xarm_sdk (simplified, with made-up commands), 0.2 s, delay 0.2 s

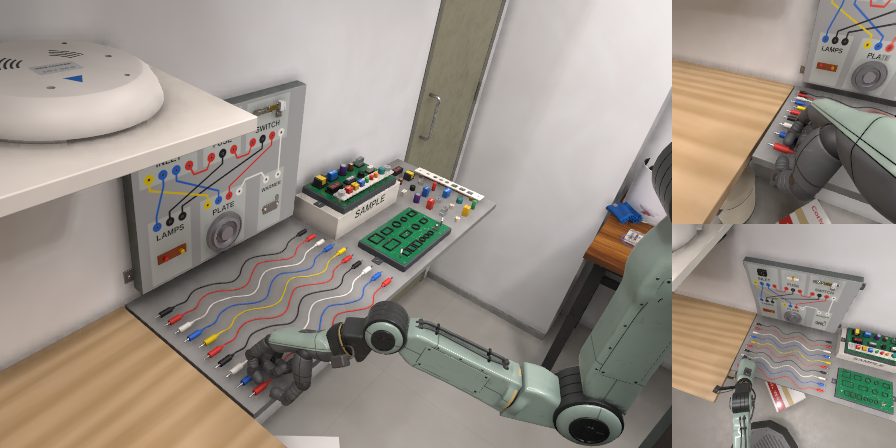R 293 473 1, -21 45 -87, 80 59 12, 9, tips 22 36 129, 24 76 130, 8 53 89, -14 49 80. Base. Camera -302 610 790, 78 -29 -55, -26 -96 13
arm.set_servo_cartesian([292.7, 473.2, 1.4, 172.4, -28.8, 130.2])
arm.set_gripper_position(69)
arm.move_thumb(22.4, 36.0, 128.5)
arm.move_index(23.7, 76.3, 130.3)
arm.move_middle(7.9, 52.5, 89.3)
arm.move_ring(-13.6, 48.5, 79.8)
base.move(0.0, 0.0, 0.0)

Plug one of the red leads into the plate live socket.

arm.set_servo_cartesian([281.6, 464.8, -2.6, 178.5, -29.1, 127.2])
arm.move_thumb(22.4, 35.8, 128.1)
arm.move_middle(7.7, 51.9, 89.4)
arm.move_ring(-13.5, 48.6, 80.3)
base.move(-0.1, 0.0, 0.0)
